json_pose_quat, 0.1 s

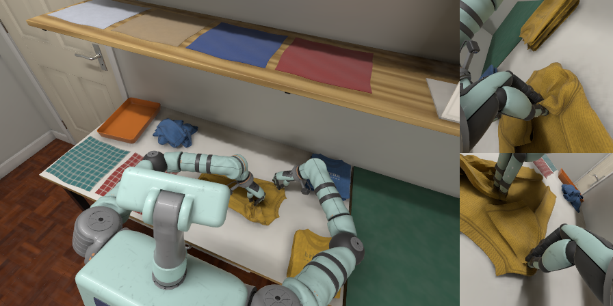R 618 -163 814, 0 1 -100, 9 100 1, 0, tips 9 34 104, 17 36 103, 3 44 104. L 497 -89 825, 0 1 -100, -10 99 1, 0, tips 13 -31 105, 18 -43 106, 3 -42 106. Base. Camera -2 -145 1641, 64 22 -74, 38 -92 5
{"right": {"position": [0.618, -0.163, 0.814], "rotation": [0.001, -0.043, -0.999, -0.003], "gripper": 0.000, "thumb": [0.009, 0.034, 0.104], "index": [0.017, 0.036, 0.103], "middle": [0.003, 0.044, 0.104]}, "left": {"position": [0.497, -0.089, 0.825], "rotation": [0.000, 0.052, -0.999, -0.004], "gripper": 0.000, "thumb": [0.013, -0.031, 0.105], "index": [0.018, -0.043, 0.106], "middle": [0.003, -0.042, 0.106]}, "base": [0.000, 0.000, 0.000]}

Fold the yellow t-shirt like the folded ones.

{"right": {"position": [0.618, -0.163, 0.812], "thumb": [0.019, 0.074, 0.079], "index": [0.015, 0.016, 0.090], "middle": [0.004, 0.031, 0.098]}, "left": {"position": [0.499, -0.089, 0.835], "thumb": [0.018, -0.073, 0.079], "index": [0.015, -0.014, 0.088], "middle": [0.005, -0.027, 0.096]}}
